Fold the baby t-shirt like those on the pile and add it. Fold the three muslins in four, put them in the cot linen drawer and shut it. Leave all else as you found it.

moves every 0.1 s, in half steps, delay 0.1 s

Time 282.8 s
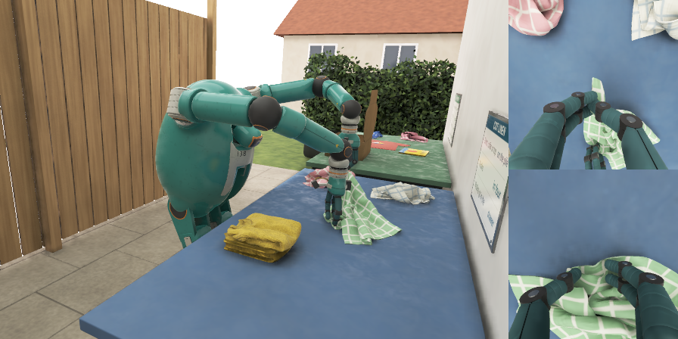C515 R569612520500600500499500600033t500474646i512524647m488525647e507523492 L591583579500600500589500455000t500500645i512498646m488495647e575506649

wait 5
Rm500500499
Ri500501500
hold
hold
hold
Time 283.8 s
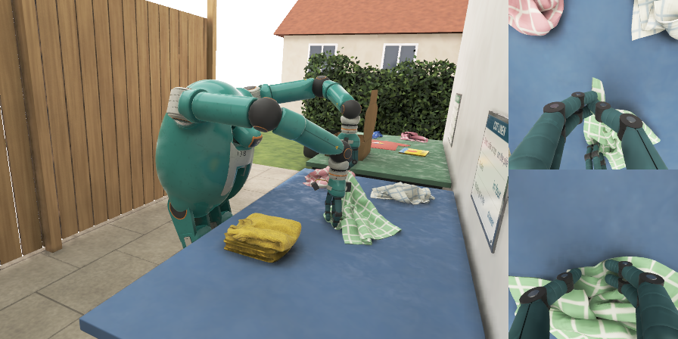C515 R569613520500600500499500600033t500474645i512525647m488525646e507523492 L590583579500600500589500455000t500500645i512498646m488495647e575506649

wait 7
Rt500503500i500497500m500498501
Rt500505500i500495500m500496501
Ri500495500m500496500
Rt500505500i500495500m500494500
Rt500505500i500495500m500494500
Rt500505500i500495500
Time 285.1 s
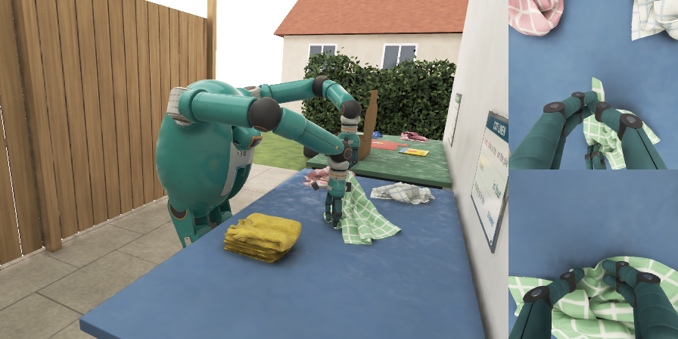C515 R569613520500600500499500600023t500480645i512519647m488520647e507523492 L590583579500600500589500455000t500500645i512498646m488495647e575506649

Rt500505500i500495500m500494500
Rt500504500i500495500m500494500
Rt500504500i500495500m500494500
Rt500504500i500495500m500494500
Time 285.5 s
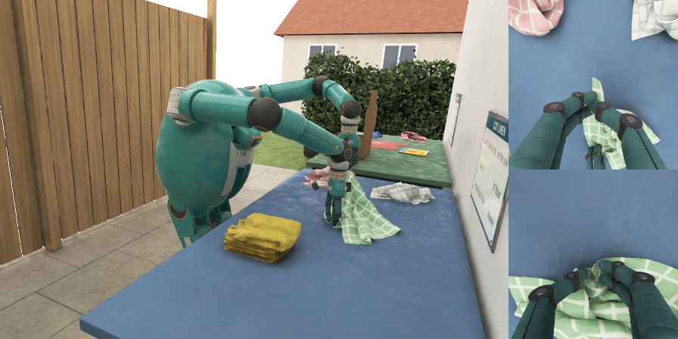C515 R569613520500600500499500600012t500485645i512514647m488514647e507523492 L590583579500600500589500455000t500500645i512498646m488495647e575506649

Rt500504500i500495500m500494499
Rt500504500i500495500m500494499
Rt500504501i500494500m500494500
Rt500505500i500494500m500495500
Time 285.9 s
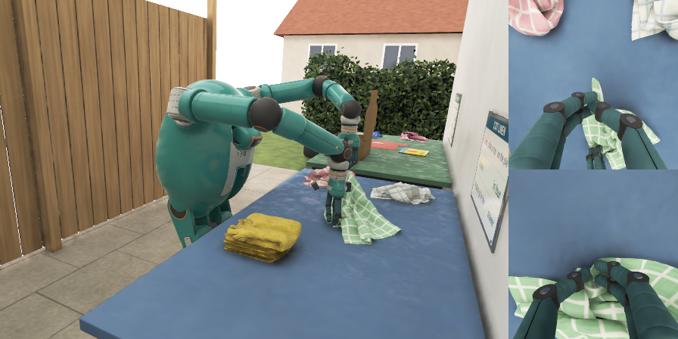C515 R569613521500600500499500600003t500489645i512509647m488508647e507523492 L590583579500600500589500455000t500500645i512498646m488495647e575506649

Rt500501499i500493499m500494499
Rt500502499i500495499
Rt500511495i500491496m500490496
Rt500521490i500486492m500485492
Rt500527486i500481489m500479489
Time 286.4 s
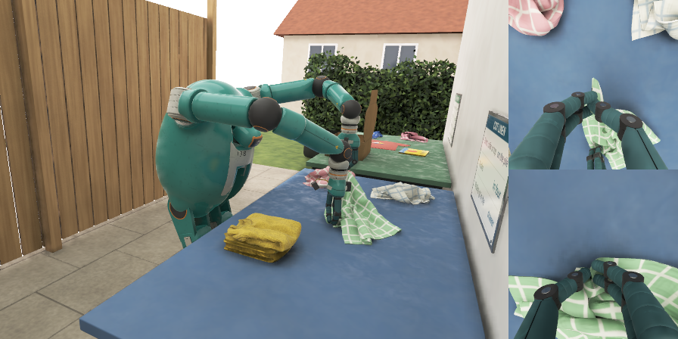C515 R569613521500600500499500600000t500489646i512505647m488506648e507523492 L590583579500600500589500455000t500500645i512498646m488495647e575506649

Rt500525486
Rt500521488m500481490
Ri500487493
hold
